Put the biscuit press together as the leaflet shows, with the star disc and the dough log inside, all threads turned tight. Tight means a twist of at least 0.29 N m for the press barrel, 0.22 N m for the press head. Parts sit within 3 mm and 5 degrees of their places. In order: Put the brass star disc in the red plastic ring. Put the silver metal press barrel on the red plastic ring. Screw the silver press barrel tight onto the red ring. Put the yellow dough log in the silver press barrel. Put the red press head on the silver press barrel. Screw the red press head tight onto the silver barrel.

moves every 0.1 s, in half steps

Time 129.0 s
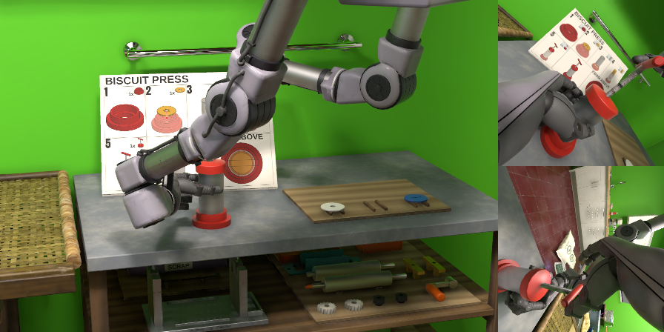C515 R482588665435571471542501409086t512494623i525595626m505596626r489540566l473538559e566568666 L473622668582517555556500417047t515487625i523425626m505425625r488457556l472460551e492562584

R537502484t505499500
R529502474t505501501
R522502467t505503501
R508502462t504504501
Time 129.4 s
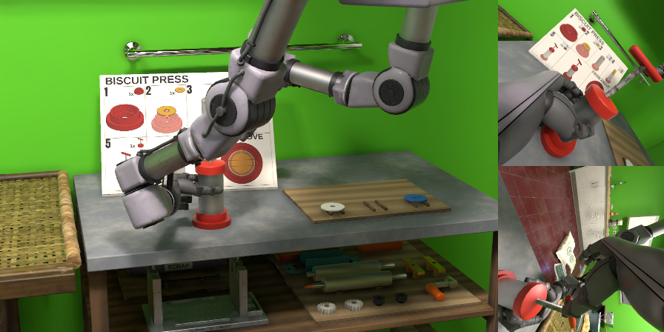C515 R487589659435571471542501409087t516493623i525595626m505596626r489540566l473538559e572569662 L473622668582517555556500417047t515487625i523425626m505425625r488457556l472460551e492562584

R497502462t503506501
R486502464t501506501
R475502469t500506501
R468500479t498506501
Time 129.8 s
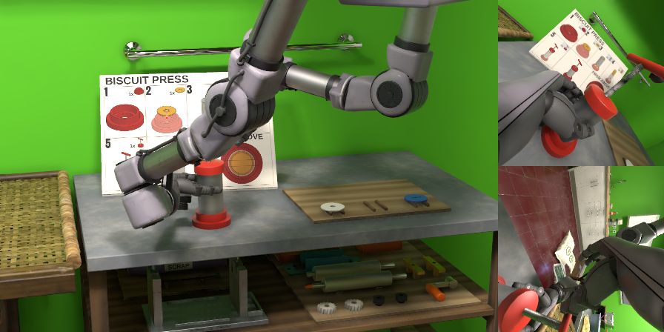C515 R484589652436571471542501409084t520496624i525595626m505596626r489540566l473538559e570570655 L472622668582517555556500417046t515487625i523425626m505425625r488457556l472460551e492561583

R463498490t497506501
R463500502t495505501
R463500512t494503500
R470500523t494500500
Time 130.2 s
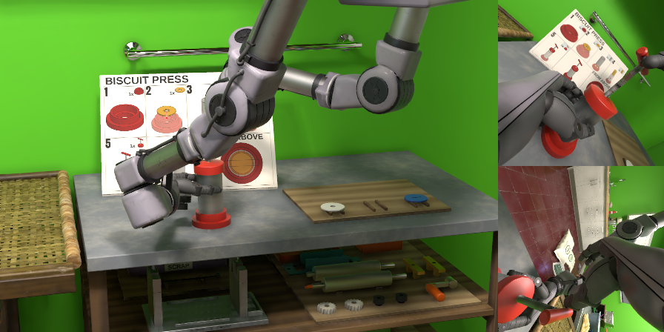C515 R476589653436571471542501409076t516505625i525595626m505596626r489540566l473538559e563568655 L472622668582517555556500417046t515487625i523425626m505425625r488457556l472460551e492561584

R477500531t496497499
R486500529t497494499
R494500523t499492499
R499498509t500492499
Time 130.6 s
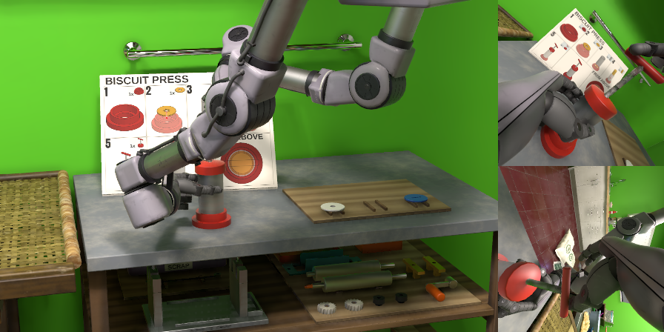C515 R474589659435571471542501409078t512502625i525595626m505596626r489540566l473538559e560567660 L473622669582517555556500417046t515487625i523425626m505425625r488457556l472460551e492561584

R501492496t501492499
R501478488t502493499
R502470489t502497500
R502478494t502501500
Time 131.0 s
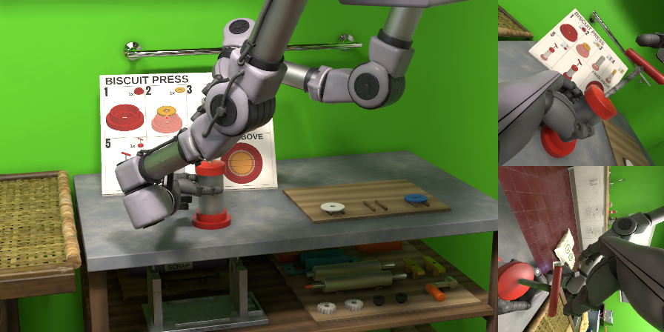C515 R474584657435571471542501409085t514495624i525595626m505596626r489540566l473538559e559567659 L473622668582517555556500417046t515487625i523425626m505425625r488457556l472460551e492562584

Rt501503501
R500498500
hold
hold
hold
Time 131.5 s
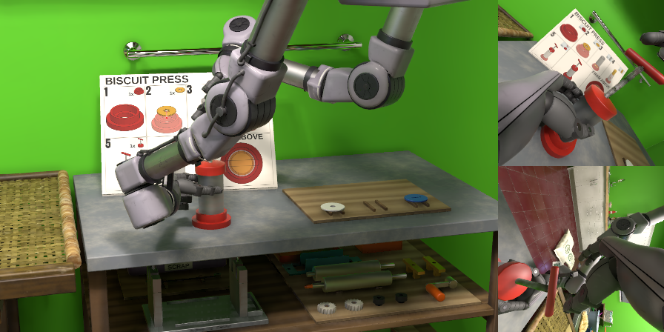C515 R474584657436571471542501409082t515498625i525595626m505596626r489540566l473538559e559567659 L473622668582517555556500417046t515487625i523425626m505425625r488457556l472460551e492562584

R493486517502496508500t500502500i500497500m500497500
R492478538503492517500i500499500m500499500
R511498560504490515500t501513501i500493501m500493500r500500498l500500499
R537530570503488507500t500500499i500499500m500499500r500500499l500500501
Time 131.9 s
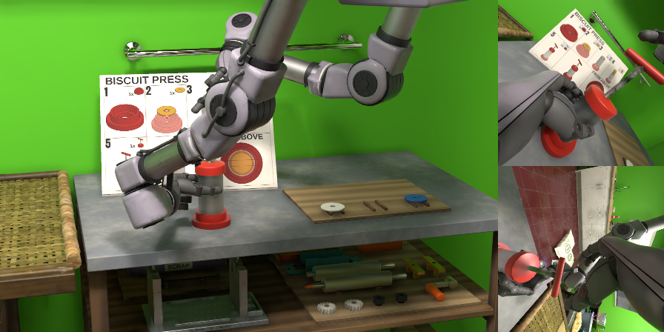C515 R475583666432566468547507412071t515505625i524591626m505591626r489540565l473538559e560566666 L473622668582517555556500417046t515487625i523425626m505425625r488457556l472460551e492562583

R555556565500490500500t500503500i500498500m500497500
R558572558498490496500t500495499i500502499m500502500r500500501l500500501
R553588550491488499500
R542590545486486507500
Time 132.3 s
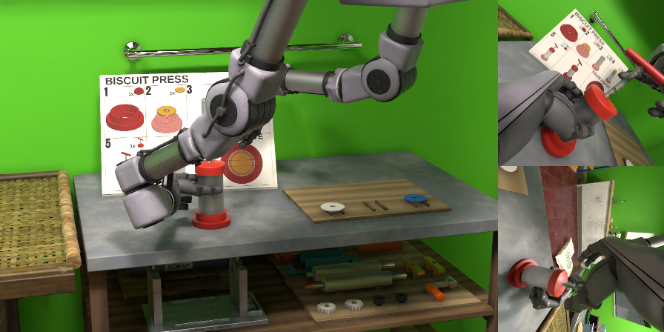C515 R486599677435564459555503416076t515501624i525592625m505592626r489540566l473538560e568565676 L473622668582517555556500417046t515487625i523425626m505425625r488457556l472460551e492562583

R518582524482484517500
R494568498478484522500
R461542472478486526500
R443522460482490527500
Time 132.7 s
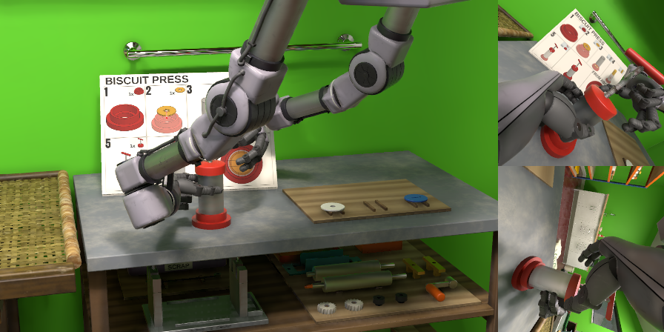C515 R483610675431544443563500423076t515501624i525592625m505592626r489540566l473538560e562562680 L473622668582517555556500417046t515487625i523425626m505425625r488457556l472460551e492562583

R444512458488494521500
R461510469
R481506482499498502500
hold
